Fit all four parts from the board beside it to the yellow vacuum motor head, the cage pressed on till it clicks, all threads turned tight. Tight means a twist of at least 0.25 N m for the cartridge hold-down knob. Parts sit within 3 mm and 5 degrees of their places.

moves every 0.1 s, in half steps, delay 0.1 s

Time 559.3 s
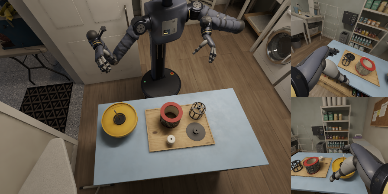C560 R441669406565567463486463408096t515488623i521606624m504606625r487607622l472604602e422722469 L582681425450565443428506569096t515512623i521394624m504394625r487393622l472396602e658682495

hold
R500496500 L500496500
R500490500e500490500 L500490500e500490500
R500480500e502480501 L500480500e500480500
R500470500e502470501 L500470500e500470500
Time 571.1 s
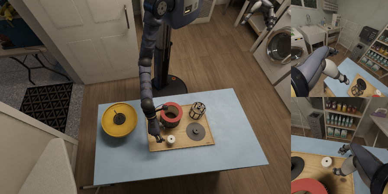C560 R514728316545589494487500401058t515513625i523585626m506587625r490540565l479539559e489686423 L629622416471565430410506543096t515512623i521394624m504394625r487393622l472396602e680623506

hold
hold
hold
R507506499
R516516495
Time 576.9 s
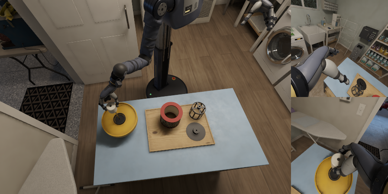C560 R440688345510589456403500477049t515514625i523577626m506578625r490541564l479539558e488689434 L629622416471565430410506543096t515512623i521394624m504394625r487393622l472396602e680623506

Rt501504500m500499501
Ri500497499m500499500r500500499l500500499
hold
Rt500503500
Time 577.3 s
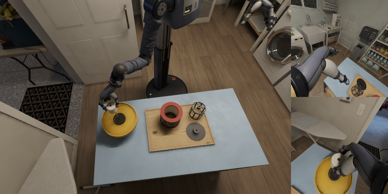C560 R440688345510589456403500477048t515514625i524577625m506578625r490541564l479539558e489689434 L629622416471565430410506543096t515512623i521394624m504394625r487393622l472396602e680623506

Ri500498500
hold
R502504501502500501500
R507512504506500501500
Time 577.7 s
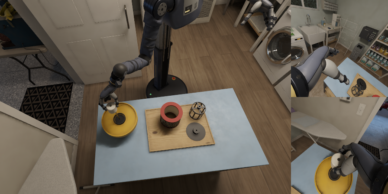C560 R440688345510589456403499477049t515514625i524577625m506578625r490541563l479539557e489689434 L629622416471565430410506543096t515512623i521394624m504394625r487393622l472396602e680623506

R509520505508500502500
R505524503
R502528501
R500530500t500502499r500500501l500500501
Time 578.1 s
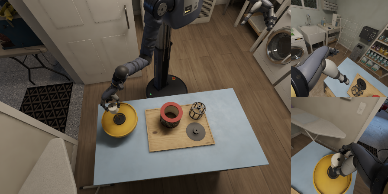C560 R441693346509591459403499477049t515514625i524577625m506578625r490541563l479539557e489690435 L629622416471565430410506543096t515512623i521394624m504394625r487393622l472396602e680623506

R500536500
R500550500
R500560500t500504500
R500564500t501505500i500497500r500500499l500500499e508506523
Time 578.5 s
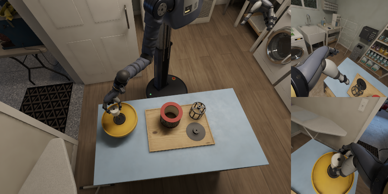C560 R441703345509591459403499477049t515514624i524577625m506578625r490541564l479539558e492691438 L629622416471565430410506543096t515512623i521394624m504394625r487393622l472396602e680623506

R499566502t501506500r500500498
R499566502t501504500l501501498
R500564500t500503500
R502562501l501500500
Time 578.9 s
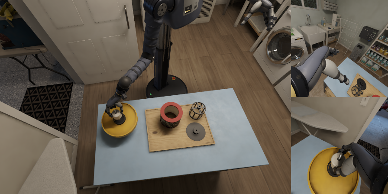C560 R441717346509591459403499477048t515515624i524577626m506578625r490541562l479540556e494692442 L629622416471565430410506543096t515512623i521394624m504394625r487393622l472396602e680623506

R502552501t500502500i500498500r500500501
R500540500
R500528500l500500501
R500520500r500500501
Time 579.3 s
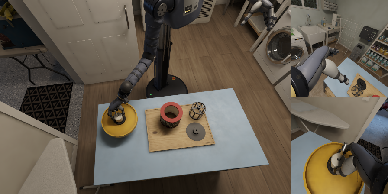C560 R441728345509591459403499477049t515514624i524577626m506578625r490541563l479539557e496693444 L629622416471565430410506543096t515512623i521394624m504394625r487393622l472396602e680623506

R500512500l500500501
R500506500
hold
hold
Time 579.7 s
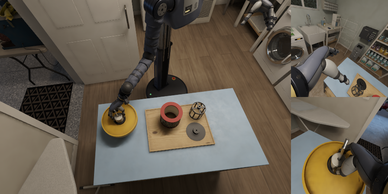C560 R442730345509591459403499477048t515514625i524577626m506578625r490541564l479539558e496693444 L629622416471565430410506543096t515512623i521394624m504394625r487393622l472396602e680623506

Rt500502500r500500501
Rt500501500i500499500
Rt499500500i500501500r500500499
Rt500498500i500502500m500502500r500500499
Rt500497500i500503500m500503500
Rt500496500i500504500m500505500
Rt500495500i500507500m500505500r500500501
Rl500500501
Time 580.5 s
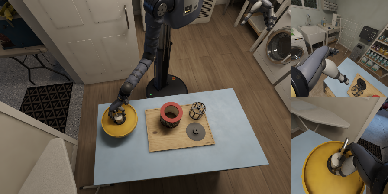C560 R442730345509591459403499477054t515512625i524580626m506581625r490541564l479539558e497693444 L629622416471565430410506543096t515512623i521394624m504394625r487393622l472396602e680623506

Rt500498500i499503500r500500502
Rl500500501
hold
R500494500l500500501
R500484500500498500500
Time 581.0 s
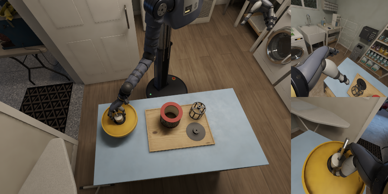C560 R442730345509591459403499477062t515508625i524585626m506585625r490540566l479539559e497693444 L629622416471565430410506543096t515512623i521394624m504394625r487393622l472396602e680623506

R500464500502494501500
R500442500502488501500e471496507
R497422501501486503500e462494507
R497406501501484503500
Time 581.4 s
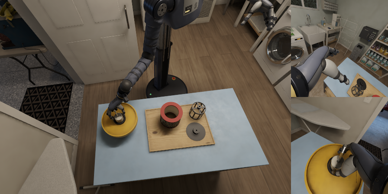C560 R442722345510591460404499472062t515508625i524585626m506585625r490541566l478539560e493693444 L629622416471565430410506543096t515512623i521394624m504394625r487393622l472396602e680623506

R504398500502480501500
R516400500501474503500
R536416501503470504500
R559442504503468504500
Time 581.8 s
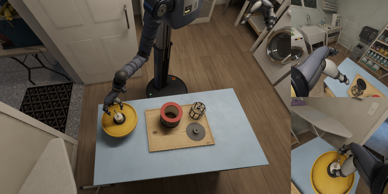C560 R443701346514592463409497458062t515508625i524585626m506585625r490541566l478539560e485690444 L629622416471565430410506543096t515512623i521394624m504394625r487393622l472396602e680623506

R579472506503466504500
R592498506503464504500e500502530
R599512506503464504500
R601520507502464505500
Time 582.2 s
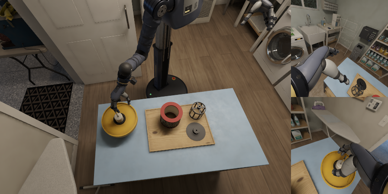C560 R459694347520593469423495436062t515508625i524585626m506585625r490541566l478539560e483690447 L629622416471565430410506543096t515512623i521394624m504394625r487393622l472396602e680623506

R601522507503464504500e507504529
R601520507503464504500e479494527
R601520507503464504500e475494521
R598522507503466504500e492498511
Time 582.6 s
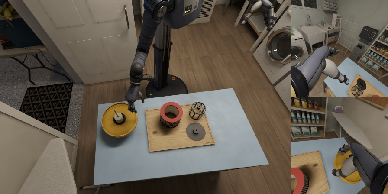C560 R482698349523594476443493418062t515508625i524585626m506585625r490541566l478539560e483690453 L629622416471565430410506543096t515512623i521394624m504394625r487393622l472396602e680623506

R599522506503466504500
R601520507503464504500
R603520508503464504500
R601520507501466503500
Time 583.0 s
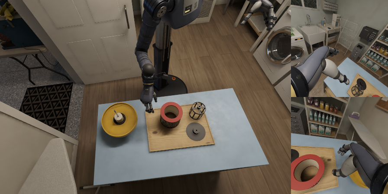C560 R504703351525596485467494406062t515508625i524585626m506585625r490541566l478539560e482690454 L629622416471565430410506543096t515512623i521394624m504394625r487393622l472396602e680623506

R601520507501466503500
R601520507503464504500
R601522507503464504500
R602520505503466504500
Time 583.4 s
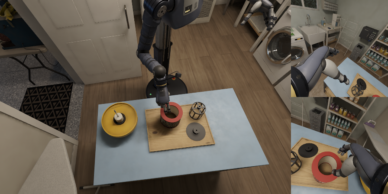C560 R526708353525597493493495400062t515508625i524585626m506585625r490541566l478539560e485691450 L629622416471565430410506543096t515512623i521394624m504394625r487393622l472396602e680623506

R602520505503466504500
R603520508502466505500
R603520508502466505500
R601520507503464504500
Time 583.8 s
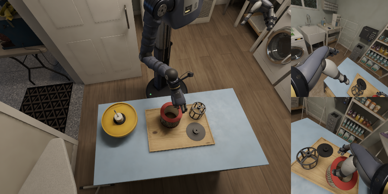C560 R549712355521598501519497402062t515508625i524585626m506585625r490541566l478539560e491692442 L629622416471565430410506543096t515512623i521394624m504394625r487393622l472396602e680623506

R594518507502466501500
R583516506501472503500
R563512505501478503500
R541508504502486501500
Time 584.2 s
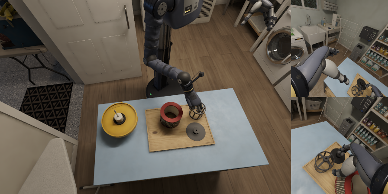C560 R569717357517598507543499410062t515508625i524585626m506585625r490541566l478539560e499691433 L629622416471565430410506543096t515512623i521394624m504394625r487393622l472396602e680623506

R521504502501494498500
hold
R502500501500498500500
R500500500
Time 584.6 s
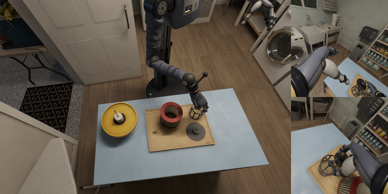C560 R575718358517598509549500413062t515508625i524585626m506585625r490541566l478539560e502691431 L629622416471565430410506543096t515512623i521394624m504394625r487393622l472396602e680623506

hold
hold
hold
hold
R503506504t500508500i500493500m500492501
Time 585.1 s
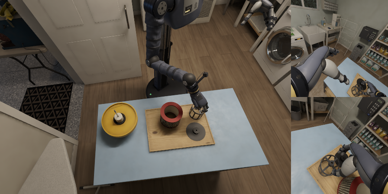C560 R575718358516598509550500413062t515508625i524585626m506585625r490541566l478539560e502691430 L629622416471565430410506543096t515512623i521394624m504394625r487393622l472396602e680623506

R506514506t500504500i500499500m500498500
R510528507t501518498i500493499m500492499r500500498l501500498
R510538507t500504500m500495500r499500500l501500500
R507540504t500503500i500495500
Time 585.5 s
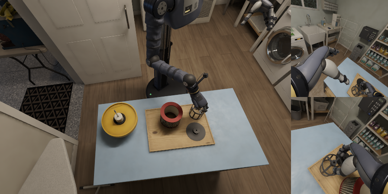C560 R577722359516598509550500413045t516519624i524580625m506578625r490541565l479539559e502691432 L629622416471565430410506543096t515512623i521394624m504394625r487393622l472396602e680623506

R504538502t500502500i500498500m500499500r500500501l500500501
R502528501t501520496i499491499m500492498r500500498l500500498
R499518502t499500500i500498500m500499500r500500501l500499500
R499510502t499495501r500500501
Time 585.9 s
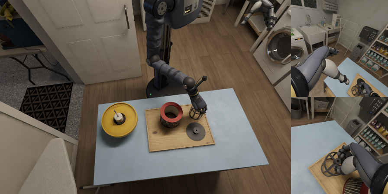C560 R578729359516598509550500413035t516524624i523575625m506574625r490540565l479539559e503692433 L629622416471565430410506543096t515512623i521394624m504394625r487393622l472396602e680623506

R500504500t499489502l500500501
Rm500504501
Rm500505502
hold
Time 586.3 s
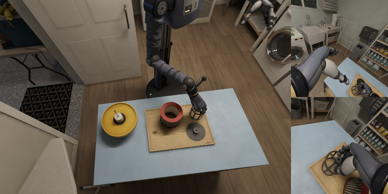C560 R578730359516598509550499413039t515520625i523575625m506572624r490540566l478539559e503692434 L629622416471565430410506543096t515512623i521394624m504394625r487393622l472396602e680623506

Rm500506502
hold
Rm500507502
hold
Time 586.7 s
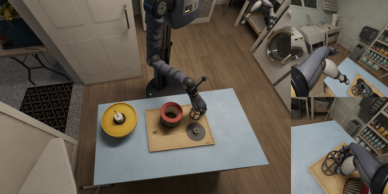C560 R578730359516598509550499413040t515519625i523575625m506573624r490540566l478539559e503692434 L629622416471565430410506543096t515512623i521394624m504394625r487393622l472396602e680623506

Rt500505500i500496500m500499502
Rt500513500i500488500m500490501
Ri500488500m500489501
Rt501505499i500498500m500498500
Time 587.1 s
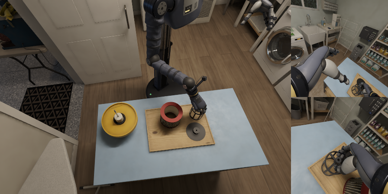C560 R578730359516598508550499413026t515527625i524567626m506568625r490540566l478539559e503692434 L629622416471565430410506543096t515512623i521394624m504394625r487393622l472396602e680623506

Rt502519494i499493498m500492497r500500498l500500498
Rt504534485i498486494m499485493r500500497l501500497
R499502502t505540479i497480492m499480491
R500490500500502500500t505533484i497481493m499486494r500500497l501501497
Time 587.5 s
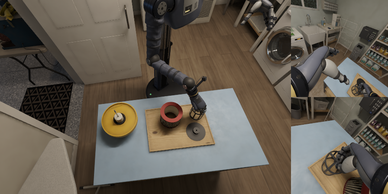C560 R578730359516598509550500413015t515534623i524565625m506563624r490540564l479539557e503692434 L629622416471565430410506543096t515512623i521394624m504394625r487393622l472396602e680623506

R500476500500504500500t505531485i498482493r500500497
R500452500500508500500t504523490i499484494m500489495l500500498e499498490
R500428500500512500500t504522491i498485495m501490496r500500497l500500498e491494475
R498410499500514500500t503519492i497486495m501491496l500500498e497492471
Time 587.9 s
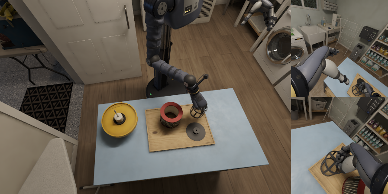C560 R578723359517598508546499411014t514535623i524565625m505563624r490540561l479540555e503692433 L629622416471565430410506543096t515512623i521394624m504394625r487393622l472396602e680623506

R494400499500516500500t504521491i497485495r500501497l500501498
R478400499502522501500t504523490i498484494m500489495r500501497l500501498
R461406497502526501500t504527488i498482493m500488494
R437422495500532500500r500501498l500501499
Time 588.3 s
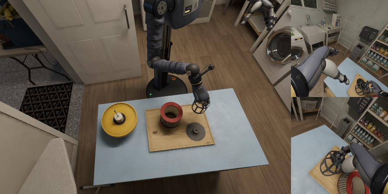C560 R574702359518598505532500405014t515535623i524565625m506563624r490541557l478541552e504690428 L629622416471565430410506543096t515512623i521394624m504394625r487393622l472396602e680623506

R417440494500534500500l500501499
R404456492502536501500r499501499
R398468491502536501500
R396474492502536501500
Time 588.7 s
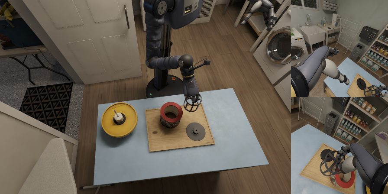C560 R556689357519598501506499400014t514535623i525564625m506563624r490542556l478542551e502690428 L629622416471565430410506543096t515512623i521394624m504394625r487393622l472396602e680623506

R397474492500536500500
R398472491499536502500t506526489i496483494r500501500
R398472491501536503500
R396474492502536501500
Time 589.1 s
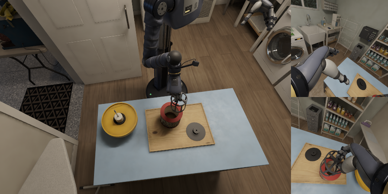C560 R534683355518598495479499402014t514535623i524565625m506563624r490542556l478542551e496690430 L629622416471565430410506543096t515512623i521394624m504394625r487393622l472396602e680623506

R396474492500536500500e490498497
R398474491501536503500e490496493
R400472492501536503500e483490486
R398472491500538500500e477488483
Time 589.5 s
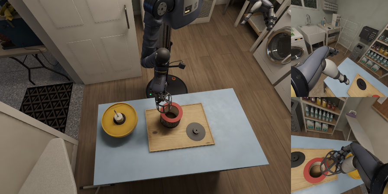C560 R512677353517598491454500411014t515535623i524565625m506562624r490543556l478542551e493689429 L629622416471565430410506543096t515512623i521394624m504394625r487393622l472396602e680623506

R397474492500538500500
R398472491501536503500
R398472491501536503500
R400472492500536500500e490486472
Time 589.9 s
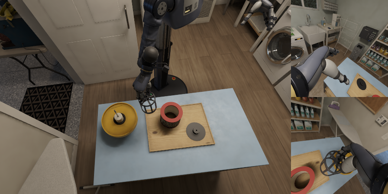C560 R489671350513598487431500428014t515535623i524565625m506562624r490543556l478542551e488686425 L629622416471565430410506543096t515512623i521394624m504394625r487393622l472396602e680623506

R400472492500536500500e518488462
R400472492501536503500e522486455
R402474493501536503500e501480460
R400478492499536502500
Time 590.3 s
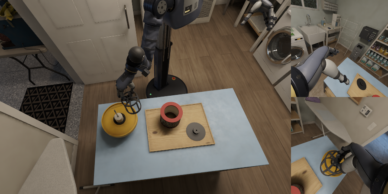C560 R467665348510598484414500449014t515535623i524565625m506562624r490543556l478542551e489683417 L629622416471565430410506543096t515512623i521394624m504394625r487393622l472396602e680623506

R398486491499536502500
R407516491499534502500
R424552493502528501500
R456582497502516501500
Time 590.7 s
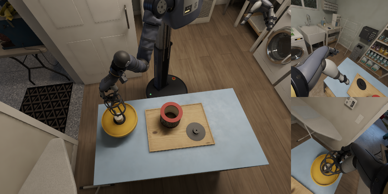C560 R446666346506598482404500473014t515535623i524565625m506562624r490543556l478542551e485678412 L629622416471565430410506543096t515512623i521394624m504394625r487393622l472396602e680623506

R483596498499506502500e519534549
R498594499e520534552
R502578501
R502554501
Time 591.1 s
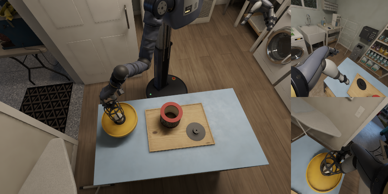C560 R442686345504598482403500478014t515535623i524565625m506562624r490543556l478542551e488684420 L629622416471565430410505543096t515512623i521394624m504394625r487393622l472396602e680623506

R499534502t504522491i497483494m500490496
R500516500t503516494i497486495m500494497
hold
hold
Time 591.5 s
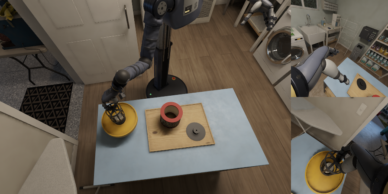C560 R442692345504598482403500477015t516534623i523565625m506562624r490543556l478542551e490687424 L629622416471565430410506543096t515512623i521394624m504394625r487393622l472396602e680623506

Rt503518493m500494497
Rt503521492i498485495m500492497
R500500500t503523491i498484494
Ri498483494m500491497
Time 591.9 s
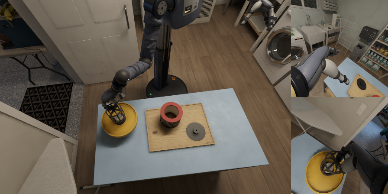C560 R442692345504598482403500477015t516534623i523565625m506562624r490543556l478542551e490687424 L629622416471565430410506543096t515512623i521394624m504394625r487393622l472396602e680623506

hold
hold
R501508503
R502518505t502522491i498484494m500493496
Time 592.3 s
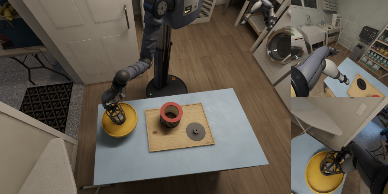C560 R442692345504598482403500477014t516534623i523565625m506562624r490543556l478542551e490687424 L629622416471565430410506543096t515512623i521394624m504394625r487393622l472396602e680623506

R502524505t502521492i498485495
R501528503
R499530502500502500500
R500530500
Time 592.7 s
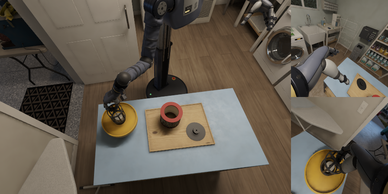C560 R442698346504598482403500478015t515534623i523565625m506562624r490543556l478542551e491688427 L629622416471565430410506543096t515512623i521394624m504394625r487393622l472396602e680623506

R500532500
R500532500
R499526502
R499522502
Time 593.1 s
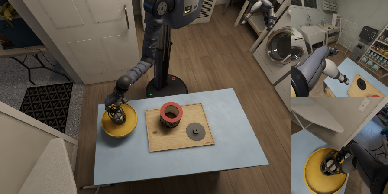C560 R442705346504598482402500478015t515534623i523565625m506562624r490543556l478542551e493689429 L629622416471565430410506543096t515512623i521394624m504394625r487393622l472396602e680623506

R500522500
R502522501t503522491i498484494m500492497
R502520501
R502524501t503525490i498483494m500491497
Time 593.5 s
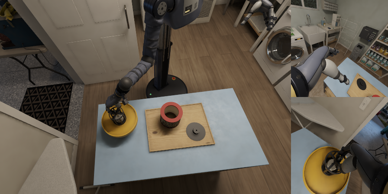C560 R442709346504598481402499478015t515533623i524564625m506562623r490543556l478542551e494690430 L629622416471565430410506543096t515512623i521394624m504394625r487393622l472396602e680623506

R500530500t503530487i497481493m500489496
R500536500t504533484i496479492m500487495e496504512
R500536500t505537480i497482493m499485493e496504512
hold
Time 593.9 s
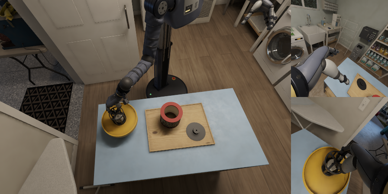C560 R442709346502598480402498478014t515533623i523564624m506562623r490543556l478542551e494690431 L630622417470565430410505543096t515512623i521394624m504394625r487393622l472396602e680623506

Ri498481493
hold
Rt505535482i497482493
R498536499
R498540499t505534483i497482494m501486495
hold
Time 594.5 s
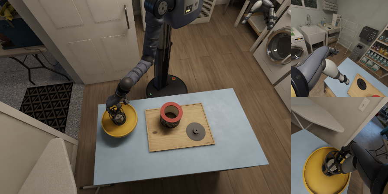C560 R442709346502598480402497478014t515534623i524564624m505562622r490543556l478542551e493690432 L630622417470565430410505543096t515512623i521394624m504394625r487393622l472396602e680623506

Rt505533484i498483494
hold
Rt504532484i498484494m500487495
R499538497t504531485
R499532497i497485495m499488496
R499524497
R499512497t504533484i497484494m499487495
